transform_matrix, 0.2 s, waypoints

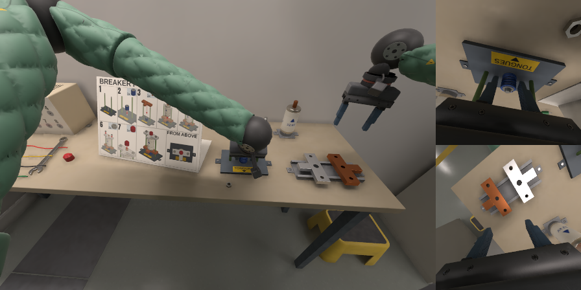R 549 -485 166, -5 4 -100, 49 87 1, 70. L 560 -147 35, 49 -8 -87, 17 99 0, 42. Camera 145 -14 452, 76 -7 -64, -9 -100 0
right matrix: -0.869 0.493 -0.051 0.549 0.491 0.870 0.035 -0.485 0.062 0.005 -0.998 0.166; gripper: 0.070
left matrix: -0.856 0.167 0.490 0.560 0.146 0.986 -0.081 -0.147 -0.496 0.003 -0.868 0.035; gripper: 0.042

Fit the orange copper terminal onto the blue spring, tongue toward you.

right matrix: -0.619 0.783 -0.070 0.527 0.777 0.622 0.090 -0.498 0.114 0.001 -0.993 0.139; gripper: 0.039
left matrix: -0.868 0.218 0.446 0.543 0.193 0.976 -0.100 -0.136 -0.457 -0.001 -0.889 0.062
